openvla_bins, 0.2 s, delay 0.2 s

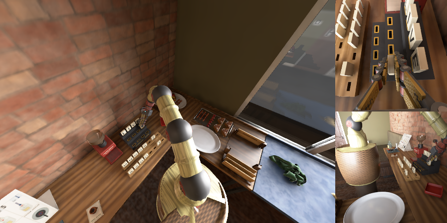R -251 128 1084, -39 88 28, -78 -47 40, 13. Base. Camera 1045, 0 -65 -76

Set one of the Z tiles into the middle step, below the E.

128 128 128 128 128 128 0 128 128 128
